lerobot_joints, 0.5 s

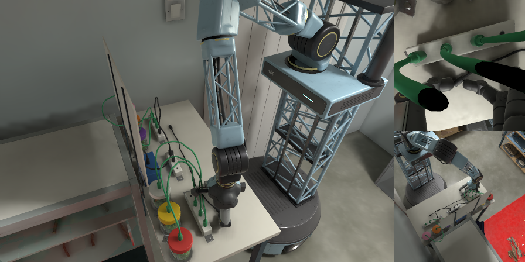R joints 0 57 34 111 119 -36 8, 593 260 858, -1 -6 -100, -37 -93 6, 16, tips 0 -23 158, 30 111 168, 0 17 160, -30 111 167. Torso joints 626. Camera 910 665 1678, -36 -65 -67, -88 47 1
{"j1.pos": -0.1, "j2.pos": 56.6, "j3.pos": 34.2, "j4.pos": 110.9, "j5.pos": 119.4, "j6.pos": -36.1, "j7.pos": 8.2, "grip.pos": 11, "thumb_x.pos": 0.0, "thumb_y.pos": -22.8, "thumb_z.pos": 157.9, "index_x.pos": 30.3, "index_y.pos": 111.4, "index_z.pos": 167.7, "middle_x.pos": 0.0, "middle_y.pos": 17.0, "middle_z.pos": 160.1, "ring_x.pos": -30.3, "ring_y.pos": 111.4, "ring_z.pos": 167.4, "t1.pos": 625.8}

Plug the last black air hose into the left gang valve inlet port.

{"j1.pos": 0.8, "j2.pos": 53.9, "j3.pos": 35.3, "j4.pos": 113.9, "j5.pos": 120.0, "j6.pos": -36.0, "j7.pos": 8.8, "grip.pos": 1, "thumb_x.pos": 0.0, "thumb_y.pos": -14.8, "thumb_z.pos": 154.0, "index_x.pos": 30.3, "index_y.pos": 97.9, "index_z.pos": 175.0, "middle_x.pos": 0.0, "middle_y.pos": 3.0, "middle_z.pos": 152.6, "ring_x.pos": -30.3, "ring_y.pos": 98.8, "ring_z.pos": 175.1, "t1.pos": 625.7}
